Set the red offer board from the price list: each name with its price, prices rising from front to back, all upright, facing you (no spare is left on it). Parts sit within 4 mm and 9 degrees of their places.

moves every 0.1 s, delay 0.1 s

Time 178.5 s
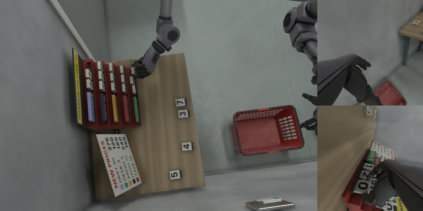C577 R474762353413548487509489401021t515521624i522569625m505544566r488542559l472540553e512693449 L639730303494598518501482598096t515512623i526395624m505394625r484394622l460398603e636717388

R512493500499500499500t500495500m500499505r500499504l500499504
R514483493496502497500t500497500i500505500m500500506r500499505l500499504
R514473485491503496500m500500505r500499505l500499504
R514463477487504495500m500500503
R513457471485504494500m500500502
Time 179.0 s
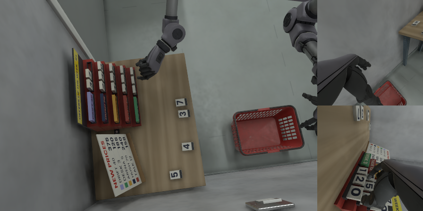C577 R480755350415550486506482402030t515516624i523576625m505544572r489540564l473538558e518693450 L639730303494598518501482598096t515512623i526395624m505394625r484394622l460398603e636717388

R512455468483504493500
R510456468483504494500m500500501
R509460470484504495500
R507467474486503496500
R504476481490501497500
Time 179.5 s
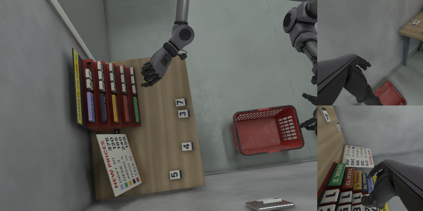C577 R486733334419555477495455411030t515515624i523577625m505544574r489540566l473538559e529698445 L639730303494598518501482598096t515512623i526395624m505394625r484394622l460398603e636717388

R502484489494500498500
R501491494496500499500
R501496497
hold
hold
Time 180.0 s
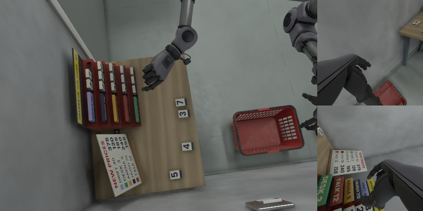C577 R488725328421555472492446417030t515515624i523577625m505544574r489540566l473538559e532700442 L639730303494598518501482598096t515512623i526395624m505394625r484394622l460398603e636717388

hold
B502496496
B508485485
B515472473
B518465465
B516468469
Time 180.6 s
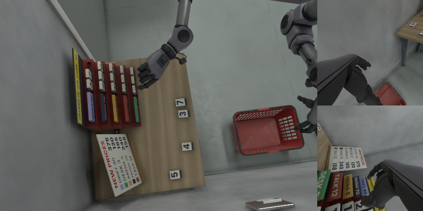C577 R480725330420555475488446417030t515515624i523577625m505544574r489540566l473538559e528700442 L630730299495598518505482598096t515512623i526395624m505394625r484394622l460398603e629717384

B511480480
hold
hold
hold
hold
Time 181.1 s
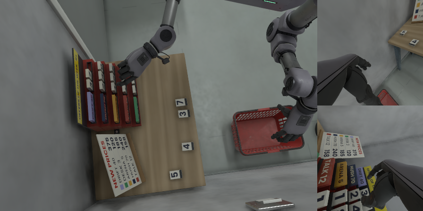C577 R465725333419555480483446418030t515515624i523577625m505544574r489540566l473538559e521700441 L613730292496598519512482598096t515512623i526395624m505394625r484394622l460398603e619717377

hold
hold
hold
hold
R501504482499498492500
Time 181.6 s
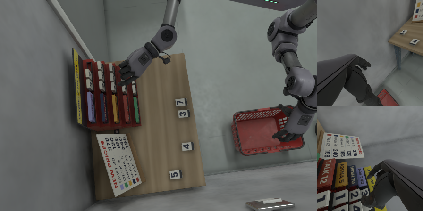C577 R466725333419555480483446418030t515515624i523577625m505544574r489540566l473538559e522700441 L614730292496598518512482598096t515512623i526395624m505394625r484394622l460398603e619717377

R500508464498498484500t500501500
R495511448498501481500
R488515441500503481500
R489520439504504479500
R495524440508502477500
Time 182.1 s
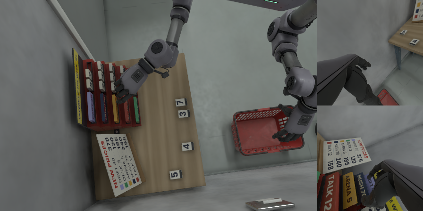C577 R464730313435573480469450419029t515516624i523577625m505544574r489540566l473538559e527711419 L614730292496598518512482598096t515512623i526395624m505394625r484394622l460398603e619717377

R507528441510499474500
R516528444510495473500
R525527448508493472500
R530526452507492472500
R534525455505491473500
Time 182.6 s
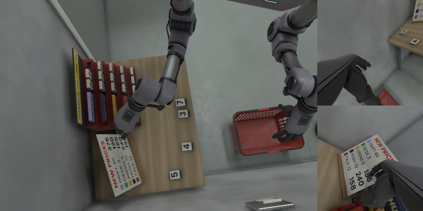C577 R470745283475597492457482412029t515516624i523577625m505544574r489540566l473538559e523717382 L614730292496598518512482598096t515512623i526395624m505394625r484394622l460398603e619717377

R537525456504490473500
R538526458503489474500
R540527458502489475500
R540527459500489477500
R539527460499488479500
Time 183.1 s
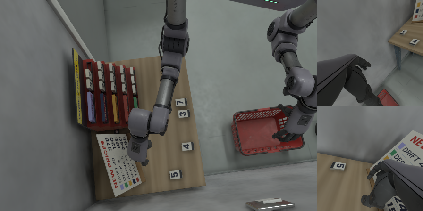C577 R492759260523597501472507404029t515516624i523577625m505544574r489540566l473538559e516712359 L614730292496598518512482598096t515512623i526395624m505394625r484394622l460398603e619717377

R536524463497488482500
R530518468496489487500
R523512476495491492500
R514507484496494496500
R507505493497497498500
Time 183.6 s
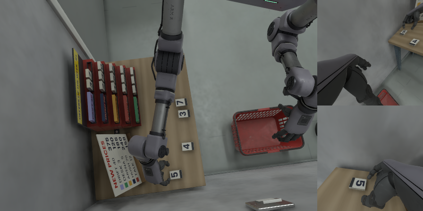C577 R512769243548587505496508400029t515516624i523577625m505544574r489540566l473538559e510700338 L614730292496598518512482598096t515512623i526395624m505394625r484394622l460398603e619717377

R503503497
hold
hold
hold
R501507500t500503500i500497500
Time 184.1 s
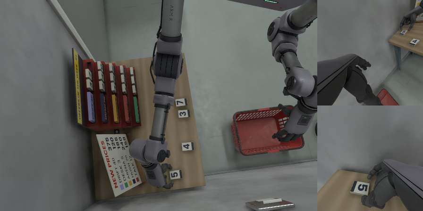C577 R514770240550587504499505400029t515516624i523577625m505544574r489540566l473538559e509697335 L614730292496598518512482598096t515512623i526395624m505394625r484394622l460398603e619717377

R501512500t500505500i499496500
R501510499i499496500
R500505500t500504500i499496500
R500502500t500504500i499496500
Rt500504500i500496500
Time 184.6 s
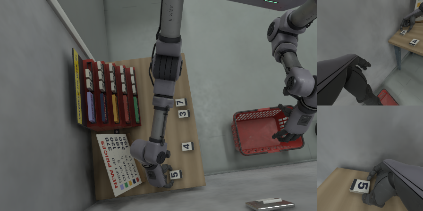C577 R514774240550587504499505400022t515521624i523571625m505544574r489540566l473538559e508694332 L614730292496598518512482598096t515512623i526395624m505394625r484394622l460398603e619717377

Rt500504500i500496500
R501500500t500505500i500496500
R501494500t499506500i499495500
R499485502500501501500t500504499i500497499
R488480511501505503500t501508498i500492498m500500497r500500498l500500499
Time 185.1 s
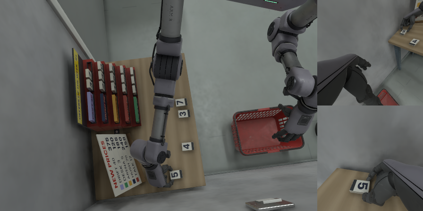C577 R514772240550587504499506400018t515523625i522568626m505544574r489540566l473538559e508695332 L614730292496598519512482598096t515512623i526395624m505394625r484394622l460398603e619717377

R477479524503511506500t501507498r500500497l500500497
R468479536504514509500t501508498i499492498m500500497
R463478544503515512500t501509498i499491497m500500497r500500497
R462478547502514515500t502510498i499489497m500500497r500500497l500500498
R463478549502513517500t502512498i499488497m500500497l500500498
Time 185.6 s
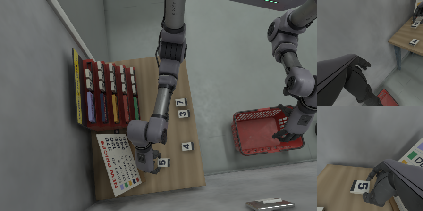C577 R499760256535593498476507403017t514523624i522567625m505544570r489540562l473538556e514709354 L614730292496598519512482598096t515512623i526395624m505394625r484394622l460398603e619717377

R464477549501511519500i499488497m500500497r500501497l500500498
R465476548501509520500m500500497l500501498
R466473547500508522500t503512497m500500497r500501497l500501498
R467471545499507524500m500500497r500501498l500501498
R469469544498506525500
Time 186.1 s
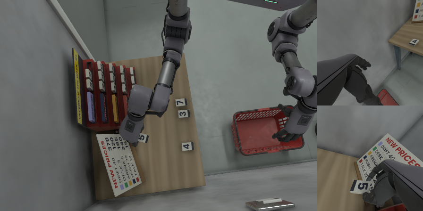C577 R477746283495600494457492410017t515524624i522567625m505544565r488541557l473539552e520717380 L614730292496598519512482598096t515512623i526395624m505394625r484394622l460398603e619717377

R469467545498505527500
R470467544498504527500m500501499r500501499l500501499
R471465545499503527500
R474467546500503527500
R474469549501502528500
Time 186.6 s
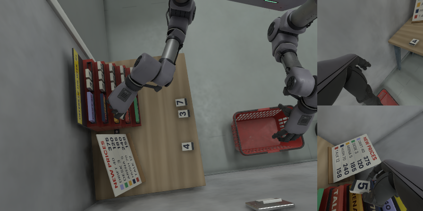C577 R461729304453588492459470414017t515524624i522567625m505545563r488543556l472540551e523717398 L614730292496598519512482598096t515512623i526395624m505394625r484394622l460398603e619717377

R476474552503500528500
R477480555505498529500
R477492557509495530500
R476503558512491530500
R475511551512487527500
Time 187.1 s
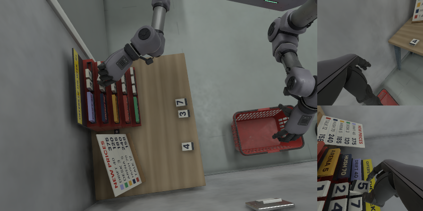C577 R447717333416554495481462409017t515524624i522567625m505545563r488543556l472540551e507706433 L614730292496598519512482598096t515512623i526395624m505394625r484394622l460398603e619717377

R476512540510486521500
R481510526507488515500
R487506515504492509500
R493504507502496505500t502510498i499490497
R496502503501498503500t502506499i499494498
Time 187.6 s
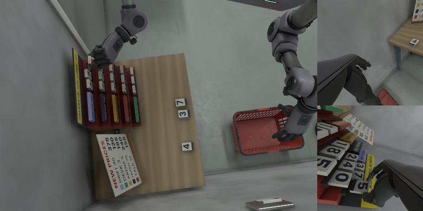C577 R437721348406528481511472405017t515524624i522567625m505545563r488543556l472540551e468675450 L614730292496598519512482598096t515512623i526395624m505394625r484394622l460398603e619717377

Rt502505500i500495499m500500501r500500501l500500501
R500500501m500500502r500499502
hold
Rl500499501
hold
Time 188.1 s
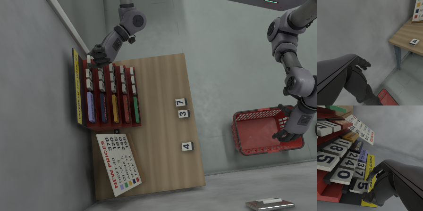C577 R436721349406527480512473405019t516523625i522568626m505545565r488542558l472540552e466673450 L614730292496598518512482598096t515512623i526395624m505394625r484394622l460398603e619717377

hold
hold
hold
hold
R500502499
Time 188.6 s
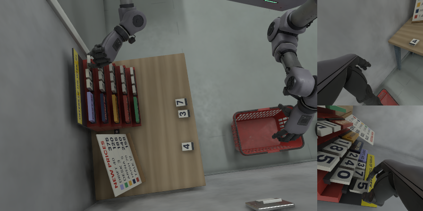C577 R436721349406527480512473405019t516523625i522568626m505545565r488542558l473539553e466673450 L614730292496598519512482598096t515512623i526395624m505394625r484394622l460398603e619717377

R501505499501500501500
R501506501t500505499m500499501r500500501
R500505502501500500500
R498504499505500498500
R497504496508500496500
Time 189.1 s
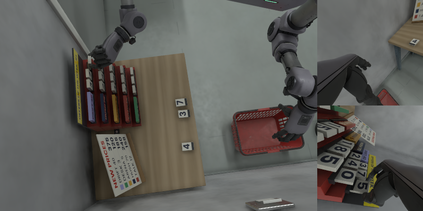C577 R436723349405527481512475404018t516523625i522567626m505544566r488542559l473539553e468674450 L614730292496598519512482598096t515512623i526395624m505394625r484394622l460398603e619717377

R497502495508500494500
R497502496507500493500
R496501498505500493500
R497501499503500494500
hold
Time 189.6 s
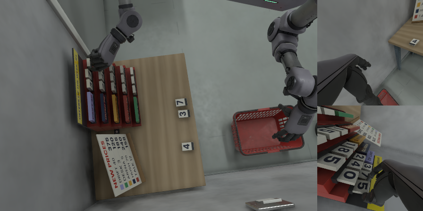C577 R435725347409539485510486402018t516523625i522567626m505544566r488542559l473539553e463671449 L614730292496598518512482598096t515512623i526395624m505394625r484394622l460398603e619717377

R500501500500500499500
hold
hold
Rt500504499i499496499
R500501500t500501500i500499500
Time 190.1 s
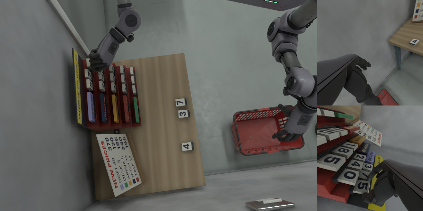C577 R434725347410541485510486401018t516523625i522567626m505544566r488542559l473539553e461670448 L614730292496598518512482598096t515512623i526395624m505394625r484394622l460398603e619717377

Rt500499500i500501500
hold
R501499500t500499500i500501500
R503498500i500501500
R508497501t500497500i500503500
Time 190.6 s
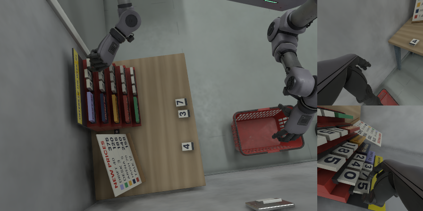C577 R435725347410541485510486401021t515521625i522569626m505544566r488542559l473539553e462670448 L614730292496598518512482598096t515512623i526395624m505394625r484394622l460398603e619717377

R514497502t500494500i500507500m500500503r500499502l500499502
R524499504498500502500t500492500i501510500m500500505r500499505l500499504
R533502506496500504500t500490500i501511500m500500506r500499505l500499505
R545506507494500506500t500490500i501511500m500500505r500499504l500500504
R551508505493501507500t500489500i501511500r500500503l500500503
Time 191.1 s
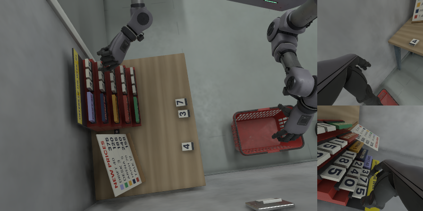C577 R447725349408536484510483402036t515511625i524581626m505544571r489540563l473538557e477678454 L614730292496598518512482598096t515512623i526395624m505394625r484394622l460398603e619717377

R553509503493502507500t500493500m500500502r500500502
R552509502494502507500
R546508502494502507500
R541507502495502507500
R529505500497500506500
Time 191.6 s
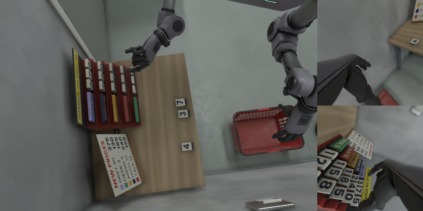C577 R473728351403521485509472404049t515502625i524590626m505544574r489540566l473538559e519688455 L614730292496598518512482598096t515512623i526395624m505394625r484394622l460398603e619717377

R519504500498500504500
R509503500
R504501500
R501500500500499500500
hold
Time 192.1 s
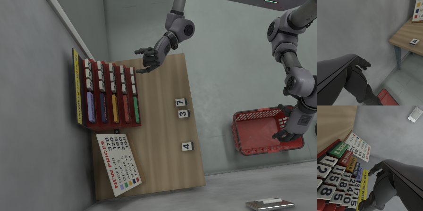C577 R481730351403516485510471405049t515502625i524590626m505544574r489540566l473538559e530688453 L614730292496598518512482598096t515512623i526395624m505394625r484394622l460398603e619717377

hold
hold
hold
hold
hold
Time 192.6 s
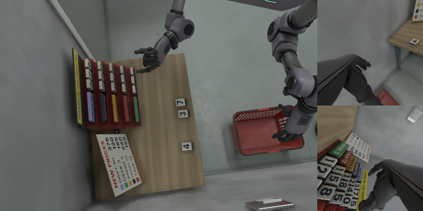C577 R481730351403516484510471405049t515502625i524590626m505544574r489540566l473538559e530688453 L614730292496598519512482598096t515512623i526395624m505394625r484394622l460398603e619717377

hold
hold
hold
hold
hold
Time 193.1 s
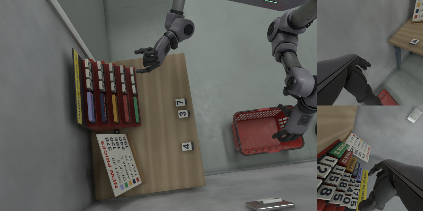C577 R481730351403516484510471405049t515502625i524590626m505544574r489540566l473538559e530688453 L614730292496598518512482598096t515512623i526395624m505394625r484394622l460398603e619717377

done
